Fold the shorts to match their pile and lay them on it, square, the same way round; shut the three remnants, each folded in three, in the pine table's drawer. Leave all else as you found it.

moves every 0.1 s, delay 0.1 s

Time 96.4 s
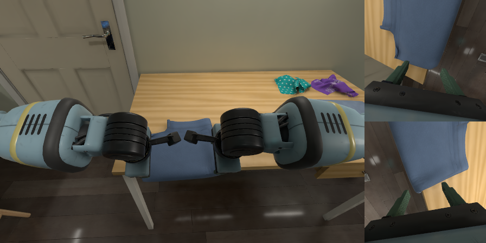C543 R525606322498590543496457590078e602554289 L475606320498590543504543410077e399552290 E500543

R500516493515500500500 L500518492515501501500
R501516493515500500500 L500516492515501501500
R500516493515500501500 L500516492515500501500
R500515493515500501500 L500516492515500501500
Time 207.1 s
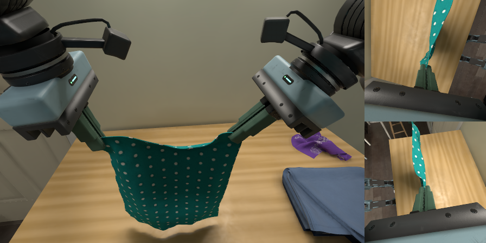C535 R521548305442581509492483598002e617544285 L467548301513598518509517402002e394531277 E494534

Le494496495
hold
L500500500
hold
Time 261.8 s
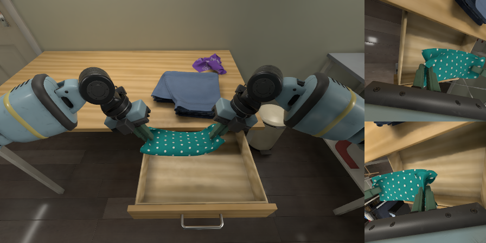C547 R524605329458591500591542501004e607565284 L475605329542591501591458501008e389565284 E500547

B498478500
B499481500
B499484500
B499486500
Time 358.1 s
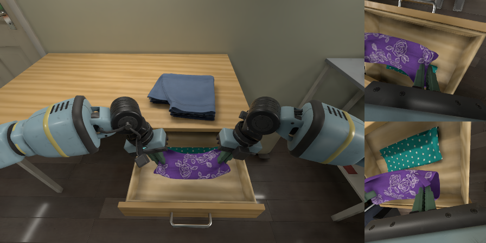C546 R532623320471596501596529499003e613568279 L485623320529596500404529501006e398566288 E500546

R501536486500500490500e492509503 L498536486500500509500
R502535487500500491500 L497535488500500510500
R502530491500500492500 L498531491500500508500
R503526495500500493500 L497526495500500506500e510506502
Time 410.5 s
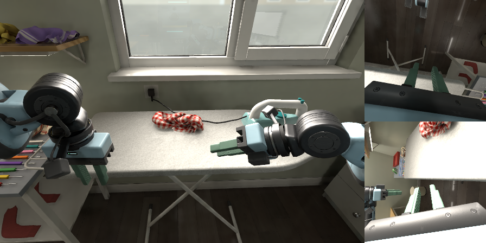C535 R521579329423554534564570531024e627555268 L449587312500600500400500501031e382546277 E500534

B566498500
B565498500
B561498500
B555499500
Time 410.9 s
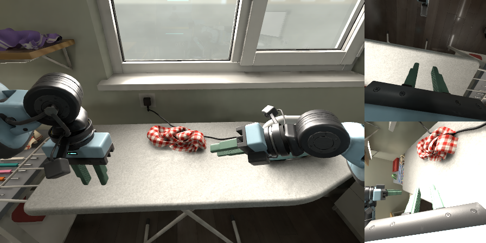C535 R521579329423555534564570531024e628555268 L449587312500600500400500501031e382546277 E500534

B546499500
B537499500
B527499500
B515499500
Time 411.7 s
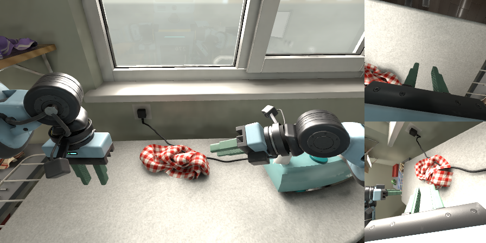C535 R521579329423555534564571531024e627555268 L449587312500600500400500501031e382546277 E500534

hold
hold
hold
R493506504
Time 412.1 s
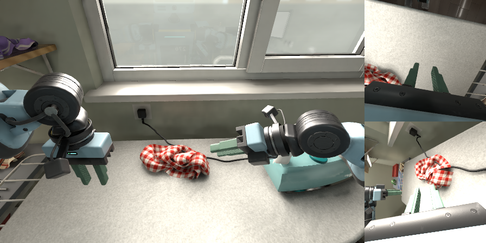C535 R521579329423555534564571531024e627555268 L449587312500600500400500501031e382546277 E500534

R487512508
R483515510
R484514510500501500500
R484514510
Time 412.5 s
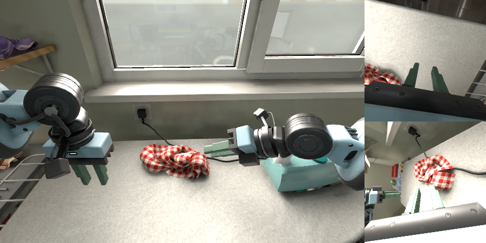C535 R516583332423555534564570531024e624557272 L449587312500600500400500501031e382546277 E500534

R485514510
R486511508
R489508505
R490507504
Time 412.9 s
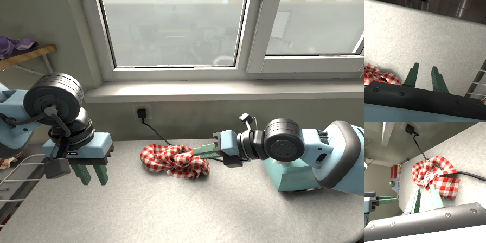C535 R510589336423555534564571531024e618561277 L449587312500600500400500501031e382546277 E500534

R491507504
R490507505
R490507505
R490507504
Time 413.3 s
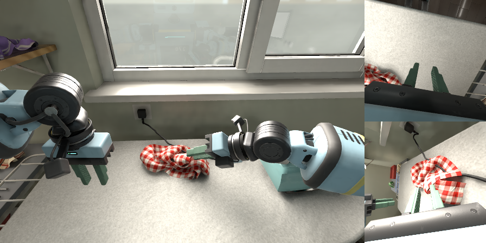C535 R506592338423555534564570531024e614562280 L449587312500600500400500501031e382546277 E500534

R491507504e492500506
hold
R498501501
hold
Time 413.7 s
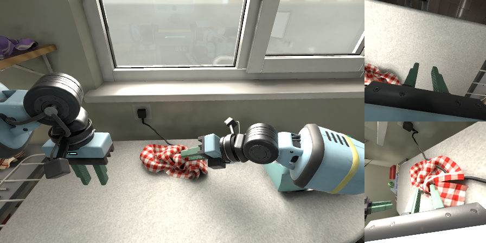C535 R502594339423555534564570531024e611563282 L449587312500600500400500501031e382546277 E500534

hold
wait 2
R499501500500500500497
R498502500500500500494
R497503501
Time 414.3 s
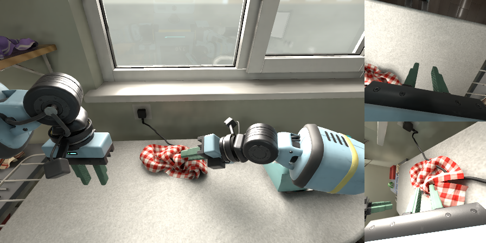C535 R502594339423555534564570531018e611563282 L449587312500600500400500501031e382546277 E500534

R497503501500500500494
R497502501
R497502500500501500496
R498501500
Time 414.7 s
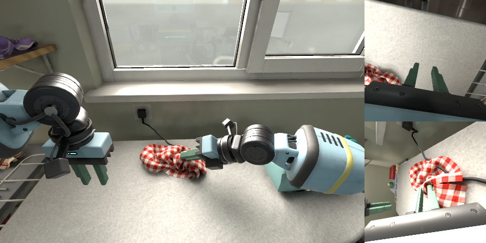C535 R500596339424555535564570530006e610564283 L449587312500600500400500501031e382546277 E500534

R498501501500500500497
hold
hold
hold
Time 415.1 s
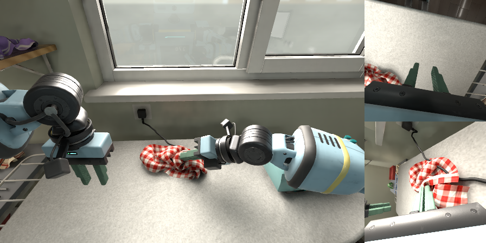C535 R500596340424555535564570530002e609564283 L449587312500600500400500501031e382546277 E500534

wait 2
R501490498
R502480497
R503475497
R502476497
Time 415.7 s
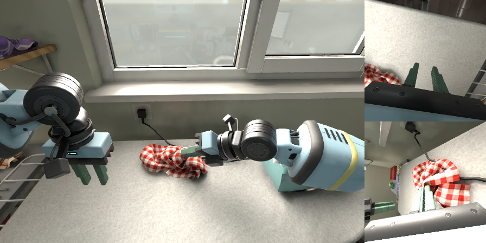C535 R500590339424555535564570530002e610562283 L449587312500600500400500501031e382546277 E500534

R502476497
R502475497
R502474496499500497500e500481502
R501474494498501494500e497476504
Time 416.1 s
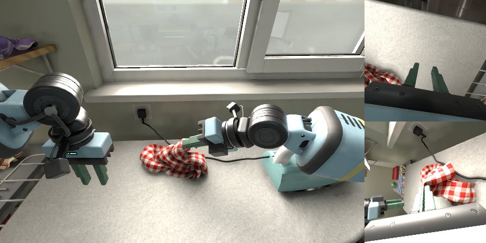C535 R501579337425556534565570530002e611555283 L449587312500600500400500501031e382546277 E500534

R500474493498501493500e494475505
R500475493498501492500
R500474493498501492500
R500473493498501493500
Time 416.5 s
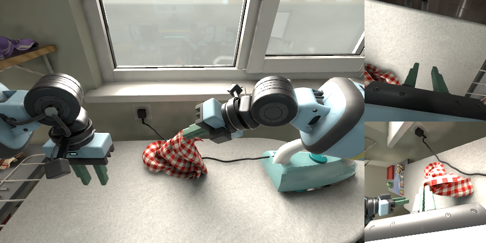C535 R502569335431564534572563527002e610548284 L449587312500600500400500501031e382546277 E500534

R501473493497501493500
R501475494497501493500
R500485496499500495500
R500495499500500498500
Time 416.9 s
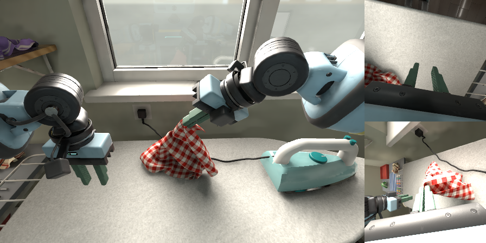C535 R502558332438572533579557524002e606538286 L449587312500600500400500501031e382546277 E500534

R500500500
hold
hold
hold
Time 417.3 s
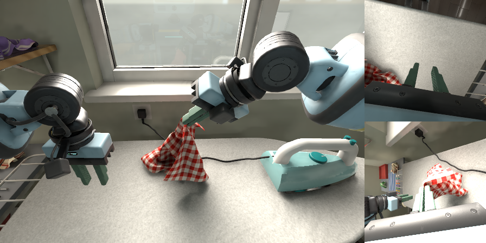C535 R502558332439572533579556524002e605537286 L449587312500600500400500501031e382546277 E500534

hold
hold
hold
hold
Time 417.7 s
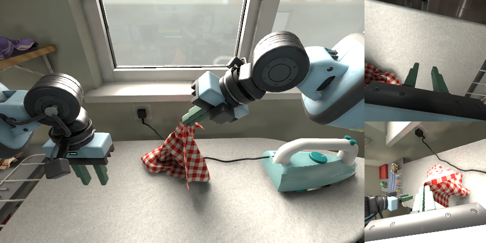C535 R502558332439572533579556524002e605537286 L449587312500600500400500501031e382546277 E500534

hold
hold
hold
hold
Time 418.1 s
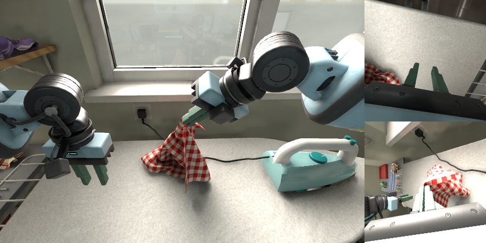C535 R502558332439572533579556524002e605537286 L449587312500600500400500501031e382546277 E500534

hold
hold
hold
hold
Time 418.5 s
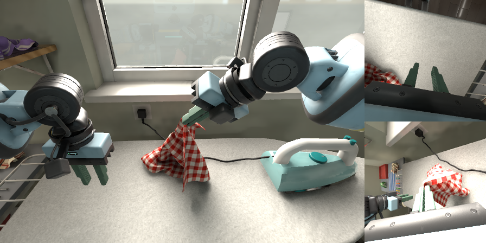C535 R502558332439572533579556524002e605537286 L449587312500600500400500501031e382546277 E500534

hold
hold
hold
hold
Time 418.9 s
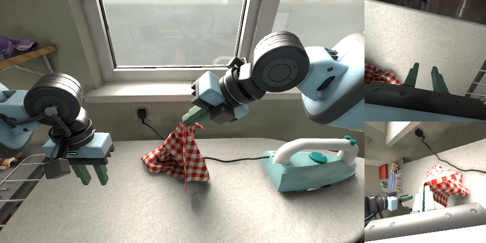C535 R502558332439572533579556524002e605537286 L449587312500600500400500501031e382546277 E500534

hold
hold
hold
hold
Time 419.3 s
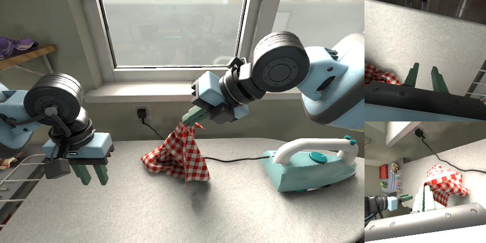C535 R502558332439572533579556524002e605537286 L449587312500600500400500501031e382546277 E500534

R504485499
R508471498e503485495
R510464498e503481494
R510465497e502484495
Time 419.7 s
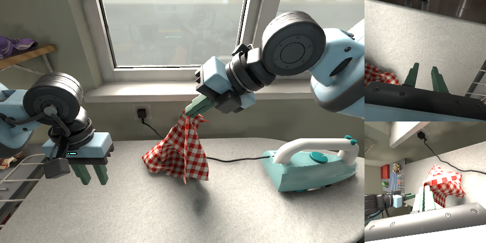C535 R505548331439572533579556524002e606532284 L449586312500600500400500501031e382546277 E500534

R509464497e501484495
R510466498500501500500e502484494
R515468500503505500500
R521469502506509499500
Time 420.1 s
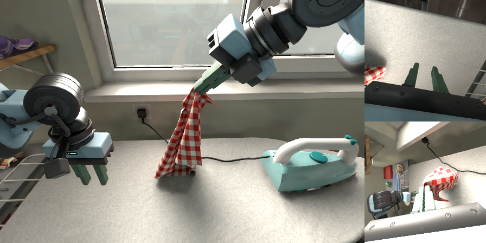C535 R509535330439572534580556523002e606527283 L449587312500600500400500501031e382546277 E500534

R524472503507511499500
R523471503507511499500
R523471503507511499500
R522473502507510498500
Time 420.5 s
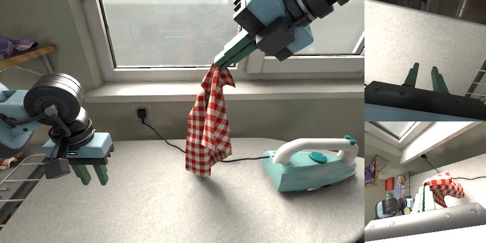C535 R518523332447568550583553516002e610521278 L449587312500600500400500501031e382546277 E500534

R514483501504507499500
R505494501
hold
hold
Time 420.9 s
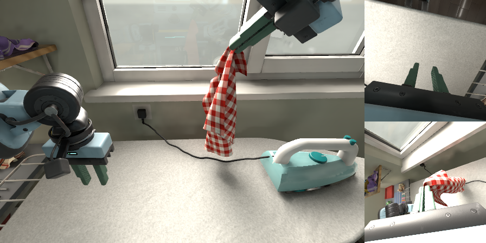C535 R523517332452566557585551512002e612517275 L449587312500600500400500501031e382546277 E500534

hold
hold
hold
hold
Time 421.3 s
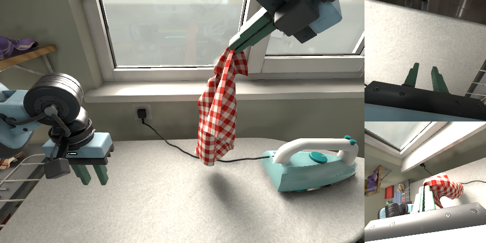C535 R523517332452566557585551512002e612517275 L449587312500600500400500501031e382546277 E500534

hold
hold
hold
hold
